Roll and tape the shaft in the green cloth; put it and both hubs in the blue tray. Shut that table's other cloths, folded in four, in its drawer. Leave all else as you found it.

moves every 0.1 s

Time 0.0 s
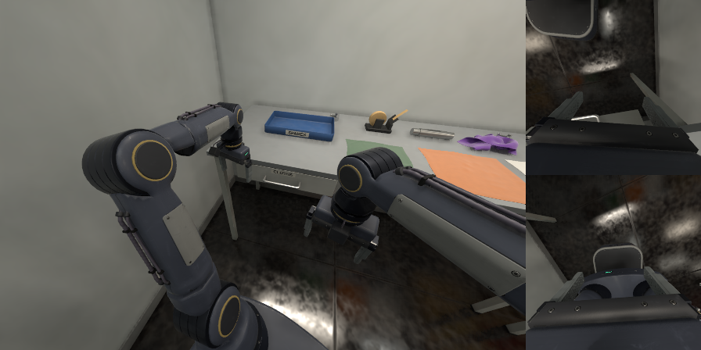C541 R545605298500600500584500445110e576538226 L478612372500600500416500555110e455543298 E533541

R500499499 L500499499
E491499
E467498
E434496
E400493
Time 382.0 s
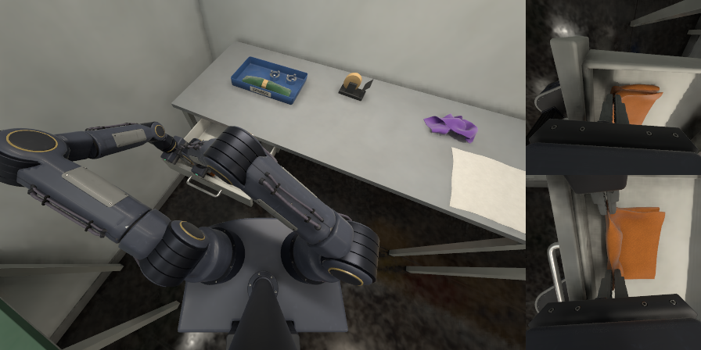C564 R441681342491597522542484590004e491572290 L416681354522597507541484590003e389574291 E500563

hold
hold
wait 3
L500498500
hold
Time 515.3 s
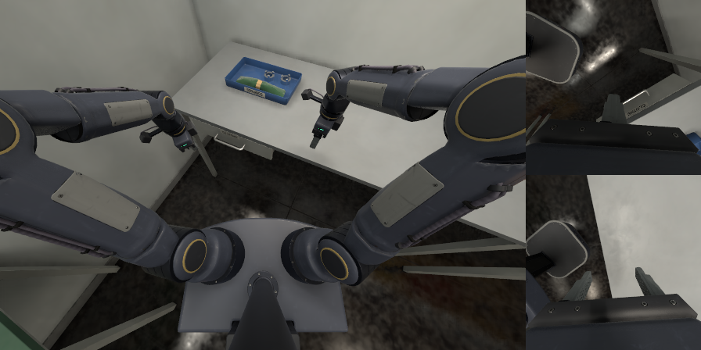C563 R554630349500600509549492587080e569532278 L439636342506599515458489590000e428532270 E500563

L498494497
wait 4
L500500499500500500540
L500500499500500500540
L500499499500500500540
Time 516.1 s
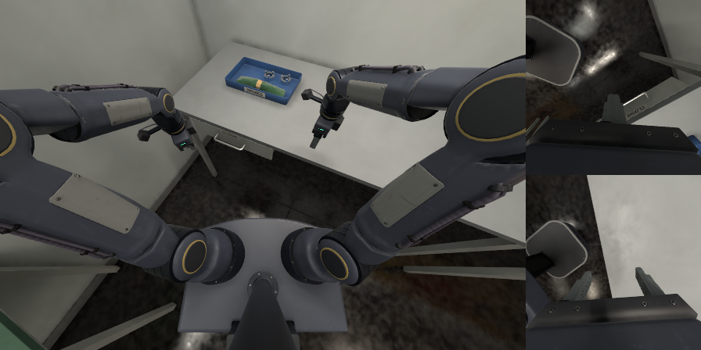C564 R554630349500600509549492587080e569532277 L439635341504599514457489590000e428532269 E500563

L501499499500500500540
L501499499500500500540
L500500499500500500540
L500499499500500500540
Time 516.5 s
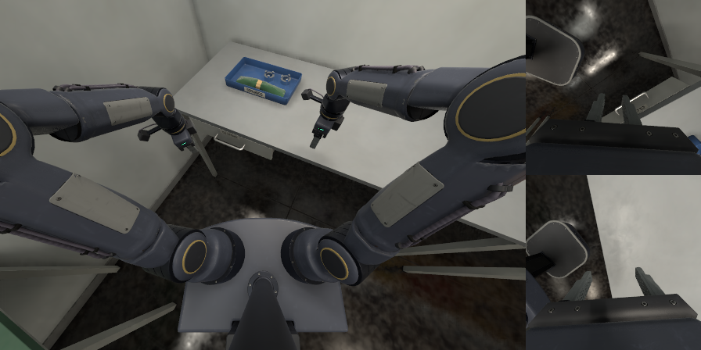C563 R554630349500600509549492587080e569532277 L439635341504599513457490590038e428532269 E500563

L500499499500500500540
L500499499500500500528
hold
hold
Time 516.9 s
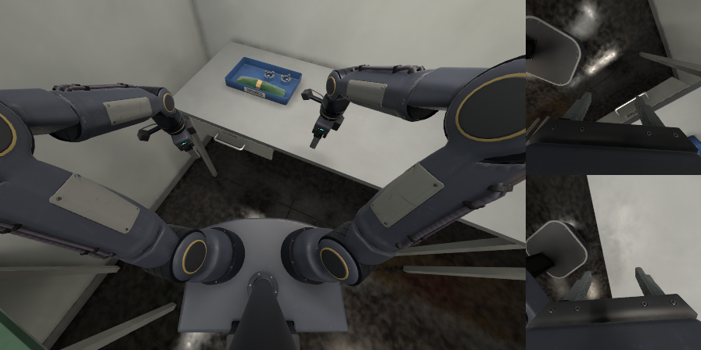C563 R554630349500600509549492587080e569532277 L439634341504599513457490590080e428532269 E500563

hold
hold
hold
hold
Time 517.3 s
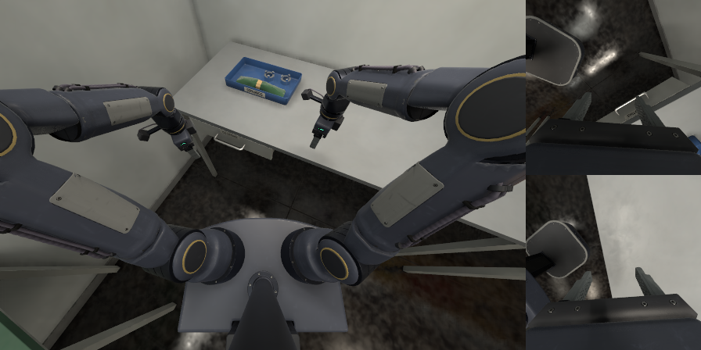C564 R554630349500600509549492587080e569532277 L439634341504599513457490590080e428532269 E500563

hold
L500500499
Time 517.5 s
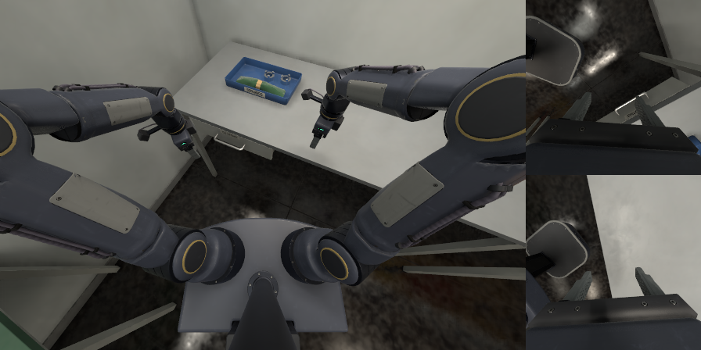C564 R554630349500600509549492587080e569532277 L439634341504599513457490590080e428532269 E500563

hold
hold
hold
hold
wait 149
done
